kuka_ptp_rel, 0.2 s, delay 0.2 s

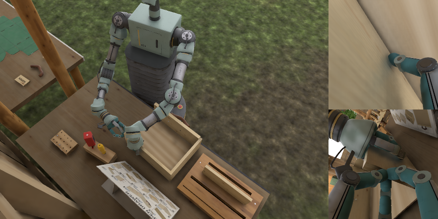R joints 35 8 -28 67 115 -59 118, 611 62 869, 32 94 -9, -3 -9 -100, 0, tips 0 1 140, 6 9 142, -6 9 142. L joints 75 14 -80 44 106 -100 42, 645 160 809, 0 0 -100, -95 32 0, 7, tips 0 17 145, 4 -8 141, -5 -8 141. Torso joints 352. Base. Camera 1071 501 2141, -48 -19 -86, -40 91 2

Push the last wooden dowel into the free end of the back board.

R: PTP_REL {A1 -0.65, A2 0.83, A3 0.08, A4 1.47, A5 0.33, A6 -0.17, A7 0.42}
R: GRIP(17.2)
R: SET_thumb({thumb_x 0.0, thumb_y -25.0, thumb_z 11.2})
R: SET_index({index_x 10.4, index_y 7.4, index_z 7.4})
R: SET_middle({middle_x -11.2, middle_y 8.0, middle_z 7.5})
L: PTP_REL {A1 0.02, A2 0.05, A3 -0.05, A4 0.28, A5 0.00, A6 -0.07, A7 0.27}
L: GRIP(46.6)
SET_base({forward 0.1, left 0.1, turn_left 0.06})
